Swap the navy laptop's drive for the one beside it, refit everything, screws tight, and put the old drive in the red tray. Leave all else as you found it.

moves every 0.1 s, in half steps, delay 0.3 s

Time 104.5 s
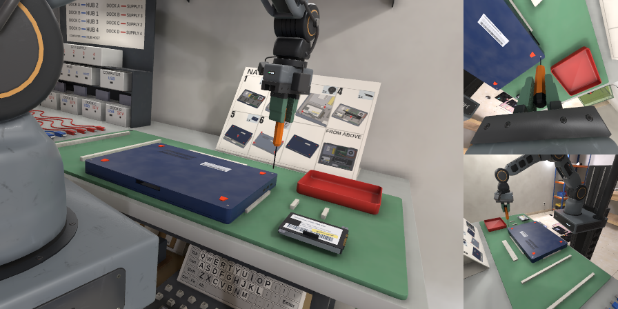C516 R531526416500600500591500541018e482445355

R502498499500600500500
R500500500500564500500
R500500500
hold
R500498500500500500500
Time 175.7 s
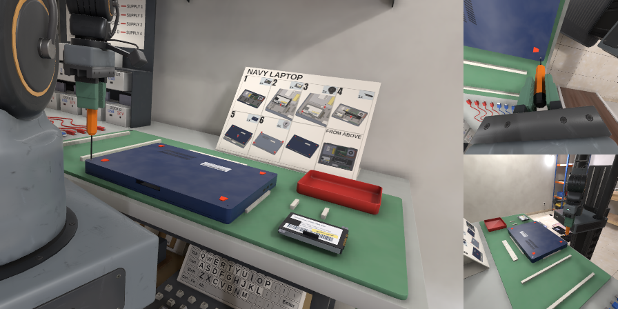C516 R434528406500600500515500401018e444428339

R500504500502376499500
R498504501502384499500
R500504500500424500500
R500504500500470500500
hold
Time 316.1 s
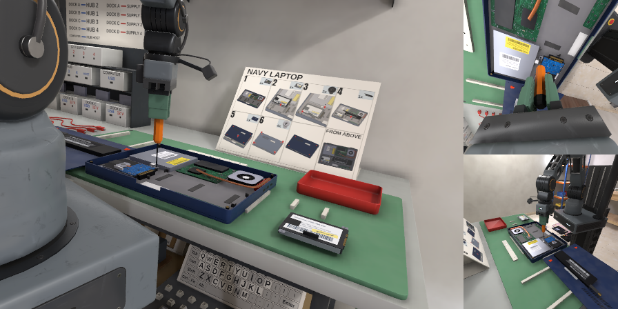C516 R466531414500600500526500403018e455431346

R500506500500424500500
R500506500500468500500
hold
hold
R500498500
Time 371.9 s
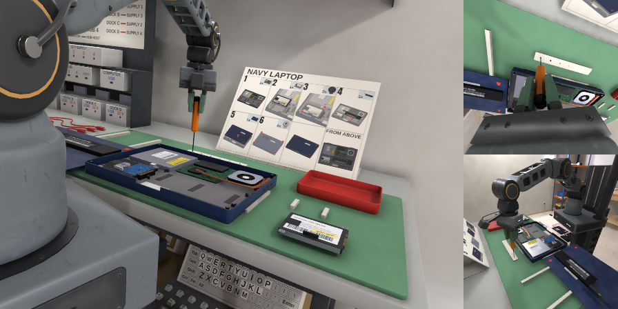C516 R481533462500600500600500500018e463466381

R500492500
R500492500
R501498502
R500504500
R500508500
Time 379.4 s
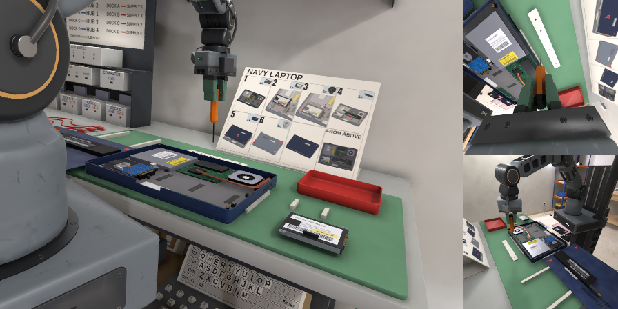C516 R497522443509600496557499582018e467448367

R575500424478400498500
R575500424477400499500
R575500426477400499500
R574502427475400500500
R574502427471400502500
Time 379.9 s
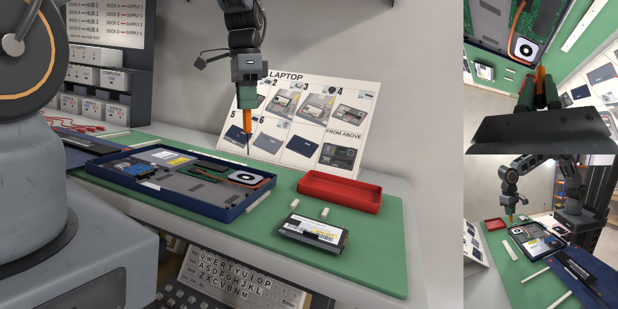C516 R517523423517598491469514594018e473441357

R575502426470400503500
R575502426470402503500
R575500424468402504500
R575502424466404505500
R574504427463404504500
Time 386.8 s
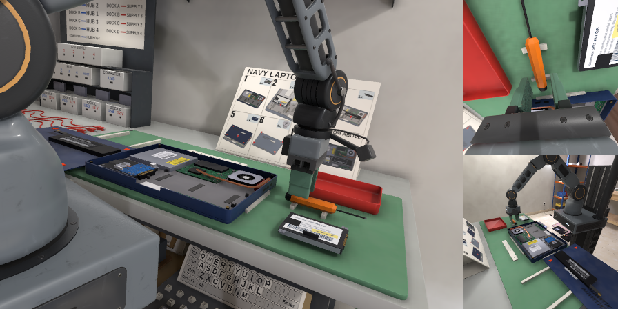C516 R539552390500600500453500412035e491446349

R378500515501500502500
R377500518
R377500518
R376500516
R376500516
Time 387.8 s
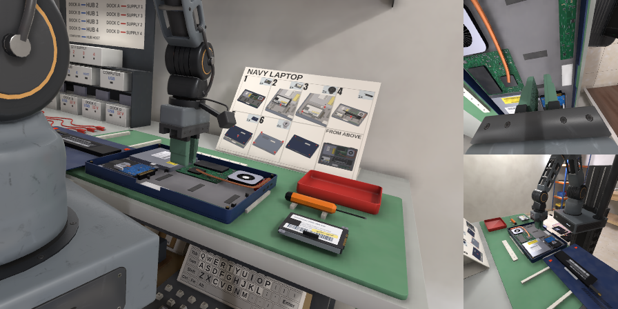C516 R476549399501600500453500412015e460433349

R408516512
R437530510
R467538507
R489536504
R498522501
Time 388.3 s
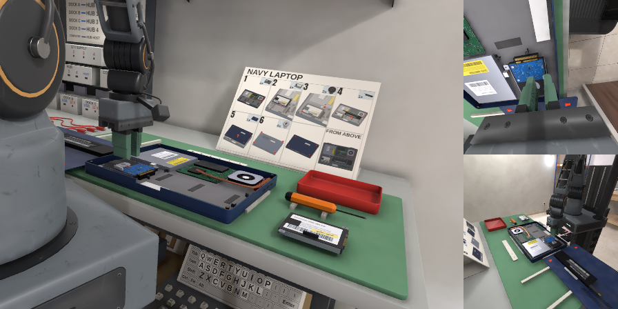C516 R450552403501600500453500412015e449434353

R500508500
hold
hold
hold
R500502500
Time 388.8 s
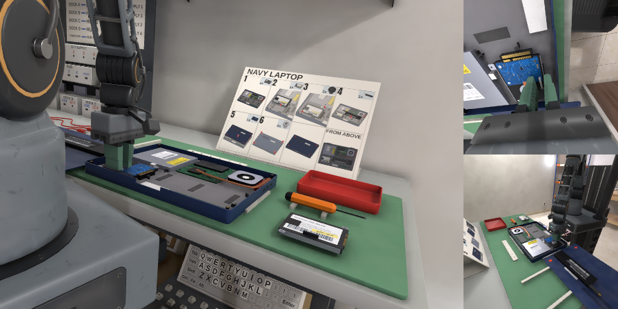C516 R449557403500600500453500412015e449437357

R500504500
R500506500
R500506500
R500504500
R500500500
hold
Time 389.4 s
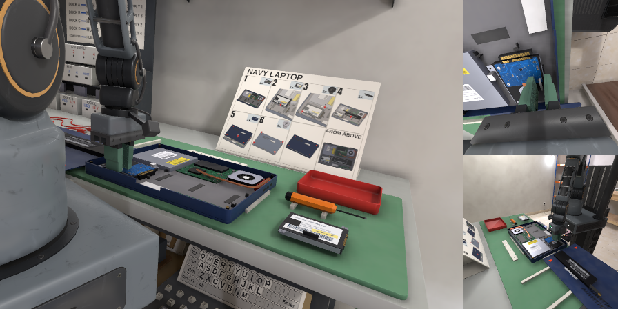C516 R449558403500600500453500412014e449437357

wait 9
R500498500500500500486
hold
hold
hold
hold
hold
hold
hold
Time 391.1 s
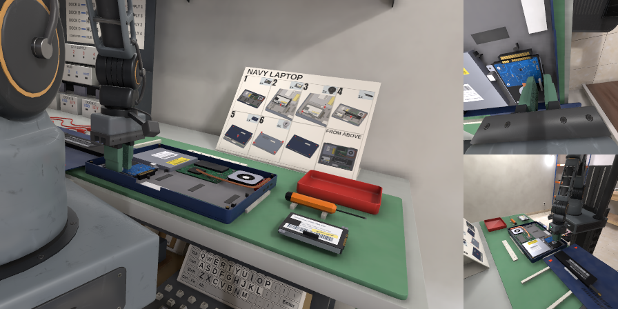C516 R449558403500600500453500412015e449437357

hold
hold
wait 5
R502476499
R504454500
R526450502
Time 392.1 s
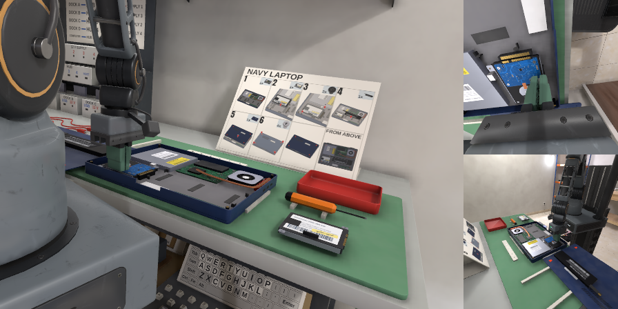C516 R449558403500600500453500411002e449437357

R554462502
R587480504
R609492503
R621500504
R622500505
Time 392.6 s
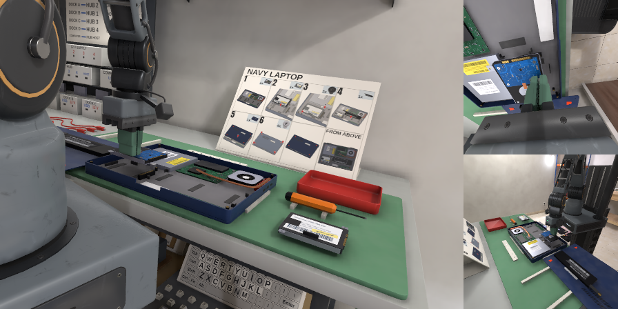C516 R459548404500600500453500412002e453433350

R621500504
R623500503
R623500503
R622500505
R622500505
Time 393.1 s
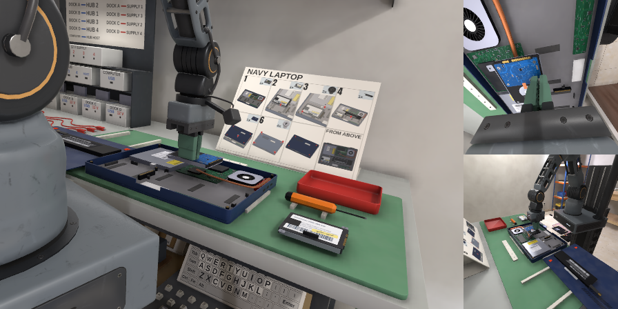C516 R491548404499600500453499412002e467436352

R624500504
R623500503
R621500504
R622500505
R622500505
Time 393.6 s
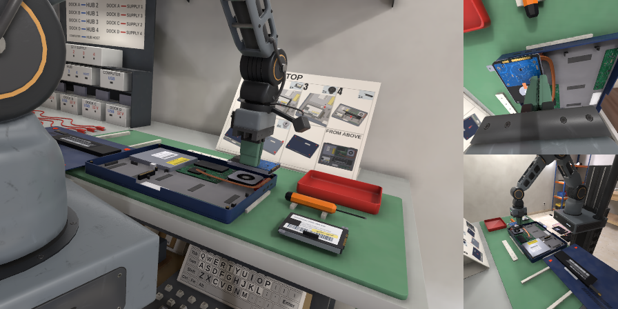C516 R523548405499600500453499412002e482444354

R622500505
R619500505
R608504504
R589510503
R552522503
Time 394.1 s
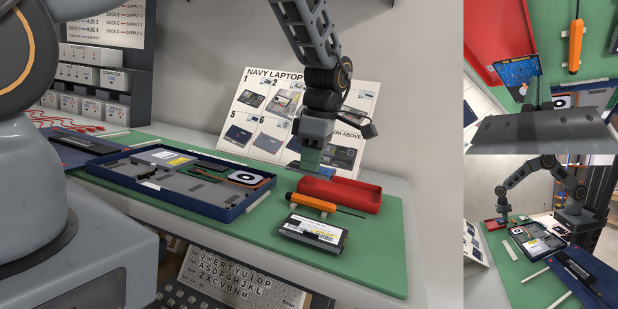C516 R554548405499600500453499412002e498459356

R520530503
R504522503
hold
hold
R498500501
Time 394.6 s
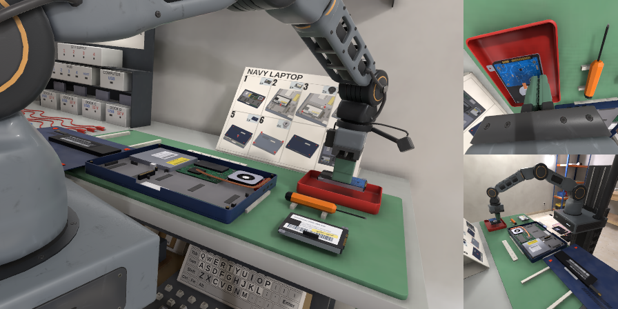C516 R567553406500600500453500412002e505471357

hold
hold
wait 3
R500512500
R500522500
R500524500
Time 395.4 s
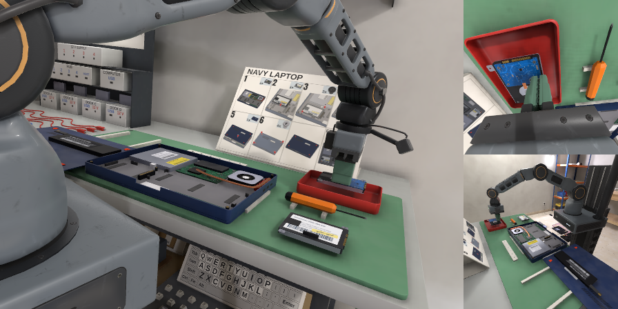C516 R567554406500600500453500412002e505471358

R500518500
hold
hold
hold
hold
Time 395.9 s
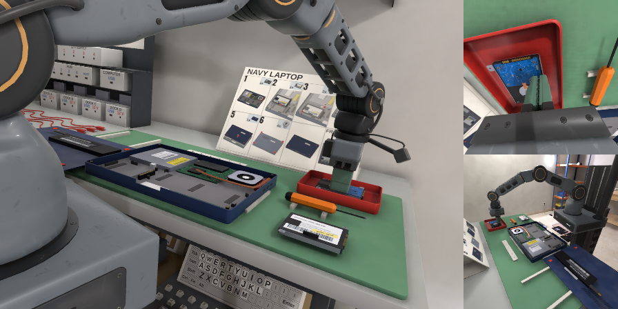C516 R567559406500600500453500412002e506473358

R500502500
R500506500
R500508500
R500506500
R500504500
R499508498
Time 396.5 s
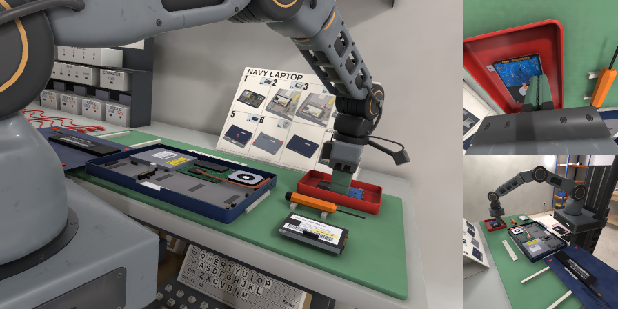C516 R567560406500600500453500412002e506474358

R500500500
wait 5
R499500498500500500512
hold
hold
hold
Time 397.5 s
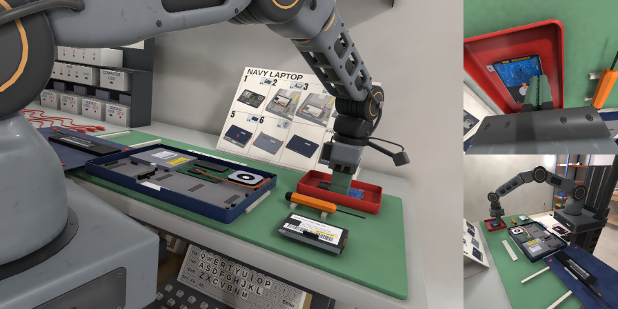C516 R567560406500600500453500412002e506474358

hold
hold
hold
hold
R500472500
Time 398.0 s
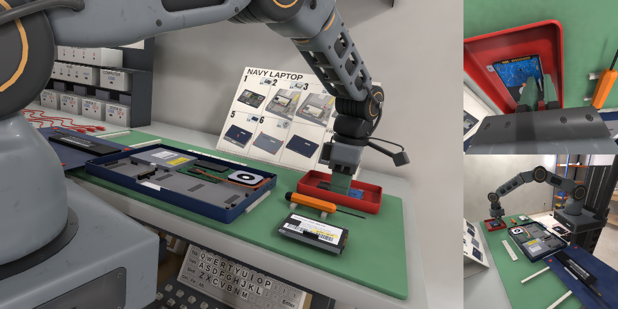C516 R567560406500600500453500412014e506474358

R497448495
R480446463
R462464427
R451480404
R445492398
R443500394
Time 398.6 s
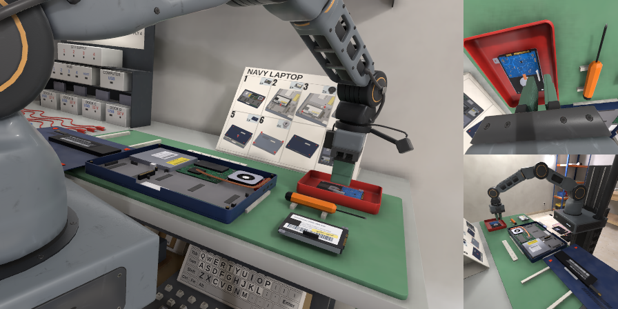C516 R564551401500600500453500412014e502461353

R443500394
R443500394
R444500396
R449500405
R457504419
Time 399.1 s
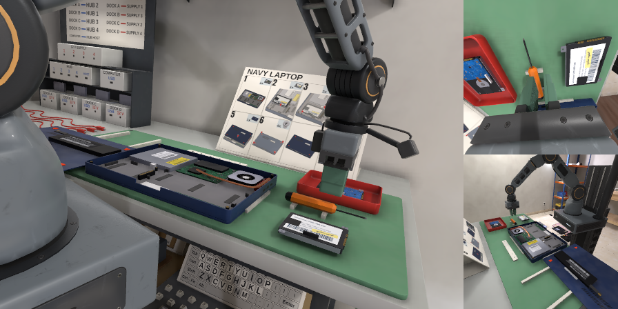C516 R551549377500600501453501412014e495445342

R474516448
R489526476
R497522495
hold
hold
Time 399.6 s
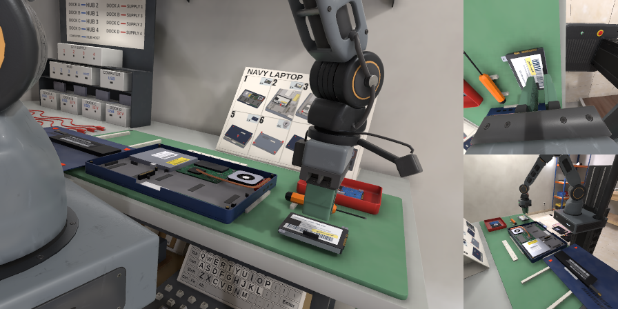C516 R538551354500600501453501412014e489437331

hold
hold
hold
hold
R500510500
R498520501500502500500
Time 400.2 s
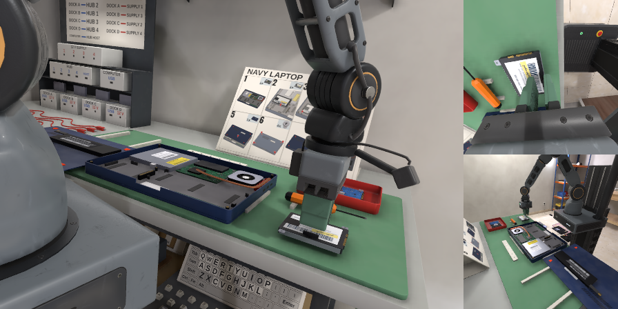C516 R538553354500600500453500412014e490437332

R498524501
R500518500
hold
R500502500
hold
hold
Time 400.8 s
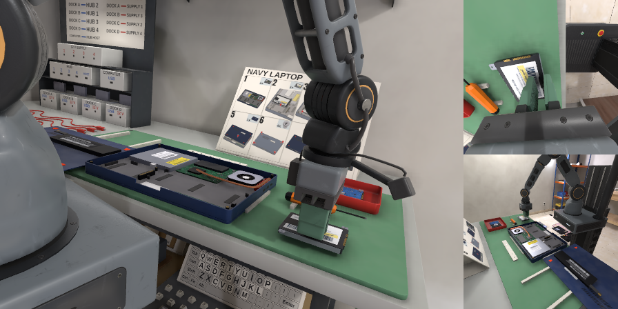C516 R538558354500600500453500412014e493439333

R500502500
R500504500
R500504500
R500504500
R500506500
R500506500
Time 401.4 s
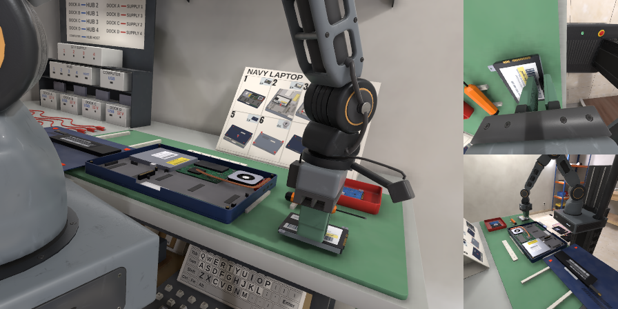C516 R538558354500600500453500412014e493440333

R500504500
R500500500
hold
hold
hold
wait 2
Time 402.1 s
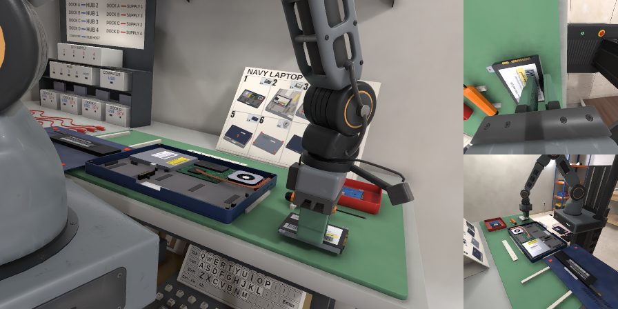C516 R538559354500600500453500412014e493440333

hold
R500498500500500500486
hold
hold
hold
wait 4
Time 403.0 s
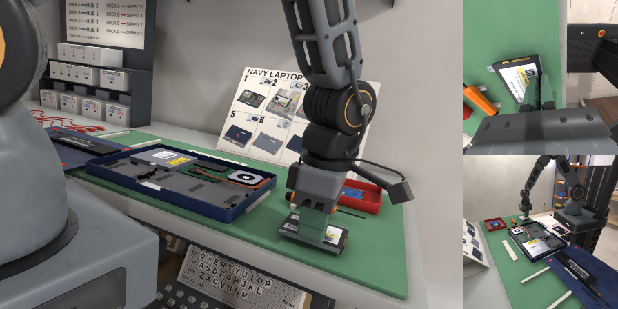C516 R538559354500600500453500412003e493440333

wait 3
R500476500
R497452502
R476450514
R451464527
R421482544
R401492553
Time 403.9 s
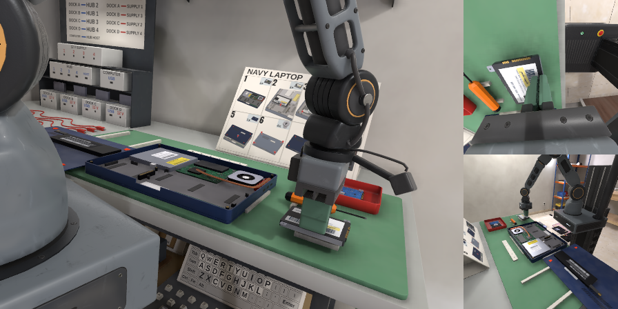C516 R537552355500600500453500412002e488436332

R392500558
R391500559
R391500559
R390498557
R391500559
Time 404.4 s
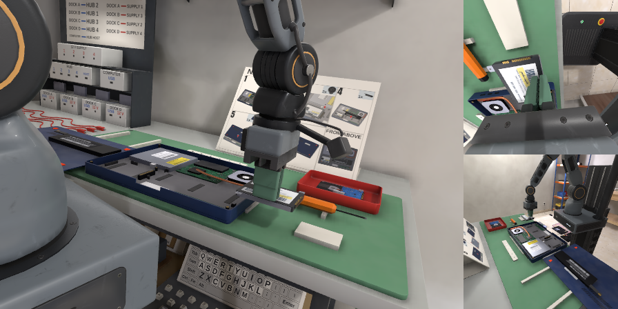C516 R515549367500600500453500412002e474431335

R391500559
R391500559
R391500559
R391500559
R391500559
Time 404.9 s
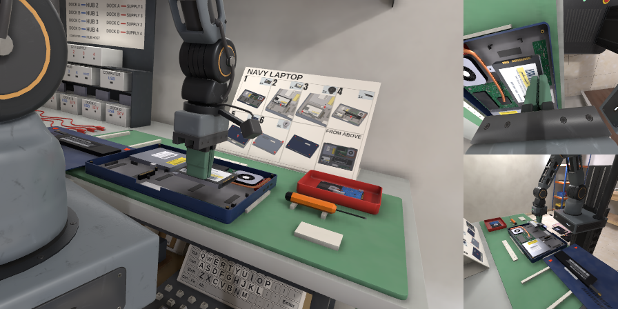C516 R486549383501600500453500412002e462429341

R394498557501498502500
R401500553
R423512543
R448524529
R475532516
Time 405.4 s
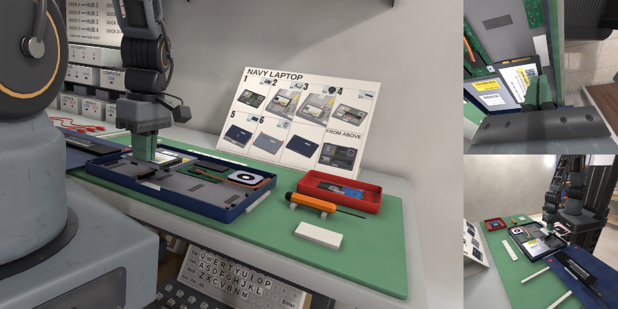C516 R458549398501600500453500412002e451431348

R492532507501500502500
R500522500
hold
hold
hold
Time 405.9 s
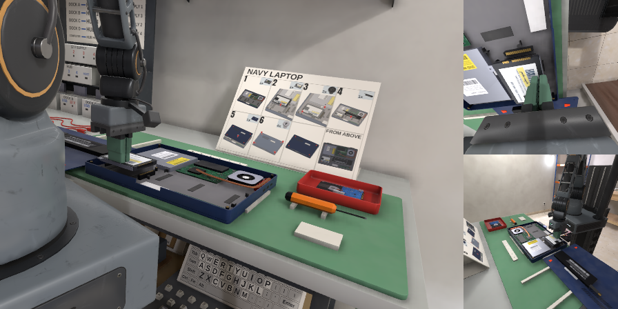C516 R449555403500600500453500412002e449436355

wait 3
R500502500
R500506500
R500508500
R501506502
R500506500
